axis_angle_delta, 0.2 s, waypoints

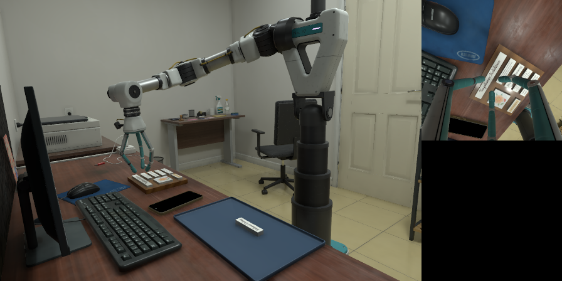R 556 -408 71, -7 1 -100, -99 11 7, 37, tips 0 -25 200, 21 13 199, -21 13 199. Base. Camera 1016 524 355, -65 -74 -18, -74 67 -5

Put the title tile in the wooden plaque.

position: 0.0 0.0 5.9; rotation: 0.26 0.96 0.05 0.2; gripper: 3.7; thumb: 0.0 -0.1 0.0; index: 0.0 0.0 0.0; middle: 0.0 0.0 0.0
base: 0.0 0.0 0.0
